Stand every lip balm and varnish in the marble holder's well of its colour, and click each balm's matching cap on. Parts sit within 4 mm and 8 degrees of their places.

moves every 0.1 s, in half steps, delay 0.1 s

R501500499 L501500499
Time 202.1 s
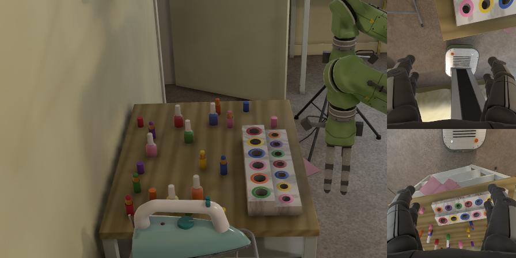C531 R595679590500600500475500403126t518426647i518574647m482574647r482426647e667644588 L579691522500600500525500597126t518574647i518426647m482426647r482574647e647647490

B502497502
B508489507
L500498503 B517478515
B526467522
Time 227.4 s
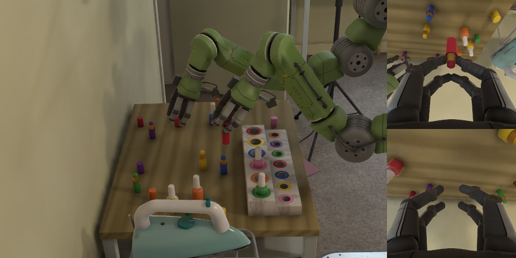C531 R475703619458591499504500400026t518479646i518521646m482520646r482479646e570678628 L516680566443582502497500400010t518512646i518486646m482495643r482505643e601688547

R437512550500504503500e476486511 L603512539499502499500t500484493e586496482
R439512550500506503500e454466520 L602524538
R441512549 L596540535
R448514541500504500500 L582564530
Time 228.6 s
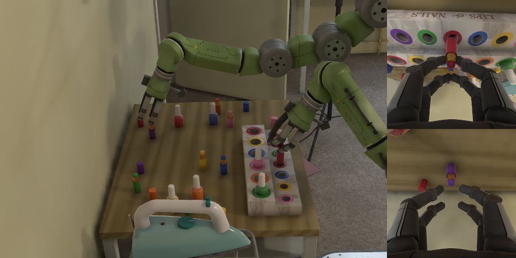C531 R454711636457590501498500400026t518479646i518521646m482520646r482479646e557666635 L551709579443582502497500400011t518512646i518486646m482495644r482505644e629702533

Li500520491m500512494r500488494
hold
R504502501 L503498497
R504506501 L501500496
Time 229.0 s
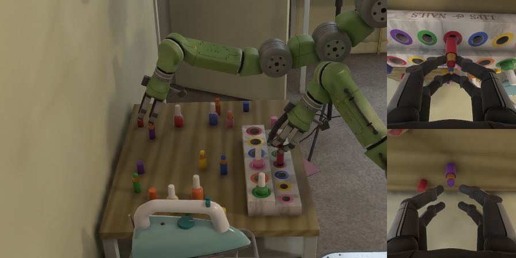C531 R454712636457590501499500400026t518479646i518521646m482520646r482479646e557667635 L551709579443582502496500400011t518512646i518486646m482494644r482505644e629702532

R503508503500502500500 L501504496t500487494
R501508501 L501508499m500511494r500489494
R503508500 L503510500
R504508498 L503510500
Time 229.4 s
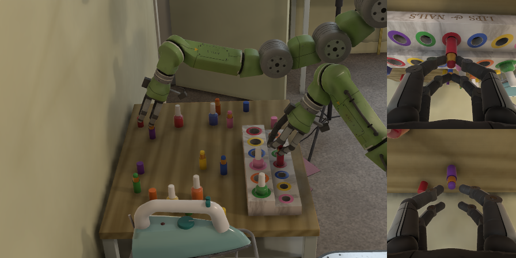C531 R454714636458591501498500400026t518479646i518521646m482520646r482479646e557667635 L550711579443582502496500400011t518512646i518486646m482494644r482506644e630703532

R501508499 L503510500
R501508499 L503510500t500486494i500521491m500513494r500487494
R503508500 L501512501
R503508500 L501510501
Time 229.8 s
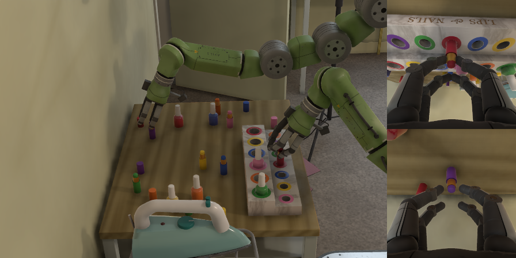C531 R454716636458591501498500400026t518479646i518521646m482520646r482479646e557668635 L551713579443582502496500400011t518512646i518486646m482494644r482506644e631703531

R503508500 L501510499
L501506499
R503502500
Lt500487494i500520491m500512494r500488494
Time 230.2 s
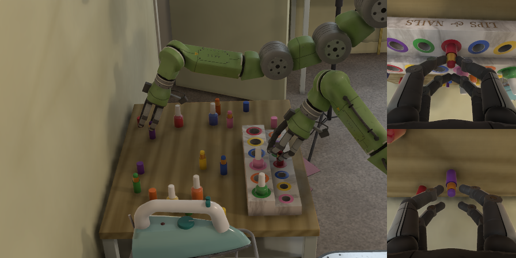C531 R454717636458591501498500400026t518479646i518521646m482520646r482479646e557668635 L551715579443582502496500400011t518512646i518486646m482494644r482506644e631704530

L503500500
Rt500501500i500499500m500499500r500501500 Lt500489495i500517493m500510495r500490495
Rt500506500i500493500m500494500r500507500 Lt500495498i500507497m500504498r500496498
R501500499t500505500i500495500m500496500r500505500 L503500500t500501500i500499500m500499500r500501500
Rt500505498i500492497m500492497r500509497 Lt500501500
Rt500502500i500498500m500498500r500502500 Lt500502500i500499500m500498500r500501500
Rt500503501i500497501m500497501r500504501 Lt500502500i500498500m500498500r500502500
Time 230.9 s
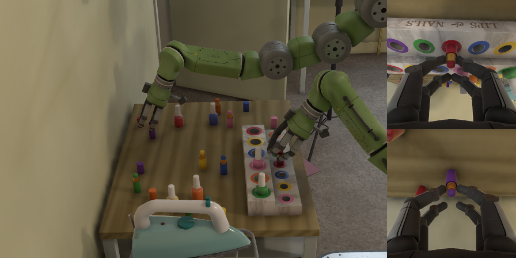C531 R453718636458591501498500400014t518485646i518515645m482514645r482486645e557668635 L551715579443582502496500400015t518514647i518484647m482493644r482507644e631704530

Rt500498501i500503501 Lt500504500i500496500m500495500r500505500
Rm500497500 L500484500t500505500i500495500m500491501r500510501
Rt500507497i500490496m500492496r500508496 L497464500i500497500m500490502r500510502
Rt500516494i500479492m500482492r500518491 L486438498i500499500r500508502
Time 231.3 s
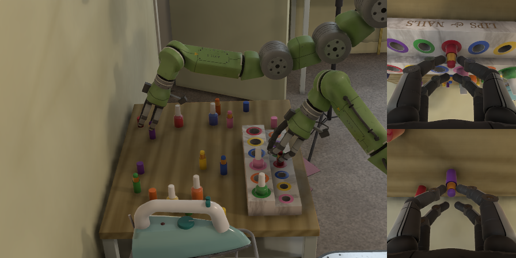C531 R453718636457591501498500400017t518483647i518517646m482512646r482489647e557668635 L550713579443582502496500400023t518519647i518480647m482487645r482514645e630703532

Rt500520492i500473488m500477488r500524487 L473420497501500499500m500495501
R514486497500498500500m500482491r500518490 L453420492
R531472491500494500500 L435430491501502499500
R559466481500490500500i500474488 L420452488499502499500r500501500
